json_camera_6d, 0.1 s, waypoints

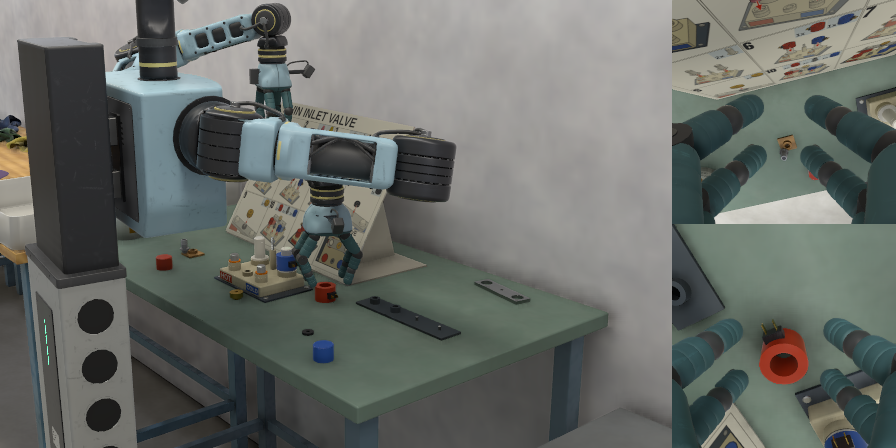R -15 91 1639, 0 97 26, -97 7 -23, 48, tips 19 -32 132, 19 32 131, -19 32 131, -19 -32 131. L -131 -206 1938, 1 96 27, 35 25 -90, 24, tips 19 20 131, 19 -20 131, -19 -19 131, -19 19 131. Base. Camera 1354, -1 -96 -27
{"right": {"position": [-0.015, 0.091, 1.639], "rotation": [0.244, 0.253, -0.936, -0.970, 0.065, -0.235], "gripper": 0.048, "thumb": [0.019, -0.032, 0.132], "index": [0.019, 0.032, 0.131], "middle": [-0.019, 0.032, 0.131], "ring": [-0.019, -0.032, 0.131]}, "left": {"position": [-0.131, -0.206, 1.938], "rotation": [0.935, -0.103, 0.339, 0.354, 0.247, -0.902], "gripper": 0.024, "thumb": [0.019, 0.020, 0.131], "index": [0.019, -0.020, 0.131], "middle": [-0.019, -0.019, 0.131], "ring": [-0.019, 0.019, 0.131]}, "base": [0.000, 0.000, 0.000]}

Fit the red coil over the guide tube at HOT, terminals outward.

{"right": {"position": [-0.015, 0.115, 1.645], "rotation": [0.248, 0.254, -0.935, -0.969, 0.067, -0.239], "gripper": 0.048, "thumb": [0.019, -0.033, 0.132], "index": [0.019, 0.031, 0.131], "middle": [-0.019, 0.033, 0.131], "ring": [-0.019, -0.033, 0.131]}, "left": {"position": [-0.130, -0.206, 1.938], "rotation": [0.935, -0.096, 0.341, 0.354, 0.253, -0.900], "gripper": 0.024, "thumb": [0.019, 0.020, 0.132], "index": [0.019, -0.020, 0.131], "middle": [-0.019, -0.019, 0.130], "ring": [-0.019, 0.019, 0.130]}, "base": [0.000, 0.000, 0.000]}
